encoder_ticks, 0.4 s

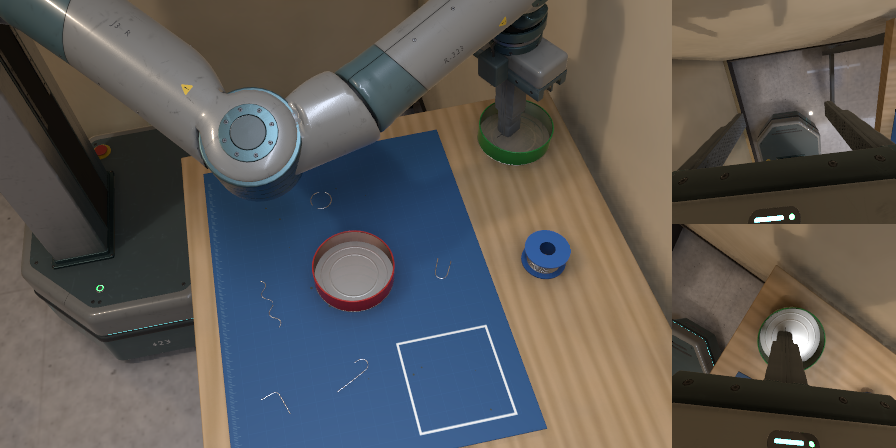R joints 61 48 -51 83 67 -96 -1, 694 -421 19, 12 3 -99, 44 -90 2, 0. L joints 97 6 -79 77 -86 103 -109, 638 -45 210, 0 0 -100, 0 -100 0, 128. Torso joints 627. Camera 385 -1010 734, 5 56 -83, 98 -19 -7
2747,2596,1469,2989,2813,950,2039,0,3147,2122,1147,2919,1065,3216,809,128,627

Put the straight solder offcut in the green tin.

2746,2597,1470,2990,2813,949,2045,29,3147,2121,1147,2918,1065,3216,809,128,627
